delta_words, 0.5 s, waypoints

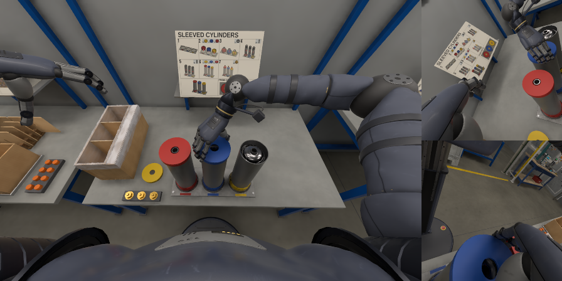R 10 437 266, 2 100 -6, -77 -2 -64, 96, tips 15 -24 117, 21 105 125, 4 104 126, -12 100 122, -28 99 105. L -331 229 257, 0 100 0, -71 0 -71, 96, tips 15 32 111, 21 -124 111, 4 -125 113, -13 -126 109, -30 -121 88. Base. Head 0 55. Camera 1506, 0 82 57, 100 0 0

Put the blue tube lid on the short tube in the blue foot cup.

R down 17 tipaway 0t499506502i499490503m501496501r500498500l500501500 L right 1 near 1t500500500i500501500m500500500l500500500
